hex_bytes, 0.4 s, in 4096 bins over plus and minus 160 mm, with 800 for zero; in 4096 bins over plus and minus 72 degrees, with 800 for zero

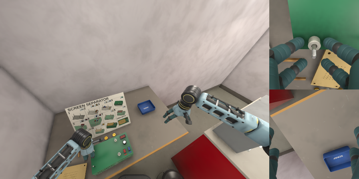R 257 517 283, 0 100 0, -100 0 0, 112, tips 19 -66 131, 19 66 131, -19 66 131, -19 -66 131. L -290 695 149, -14 99 -6, 41 0 -91, 27, tips 19 21 131, 19 -22 131, -19 -19 130, -19 19 130. Base. Head 0 43. Camera 784, 0 68 73, 100 0 0

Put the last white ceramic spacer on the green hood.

800800800800800800000800800800800800800800800800800800800800800800800800800C6280082380E8007DF8128007A281580085D812800800800800800
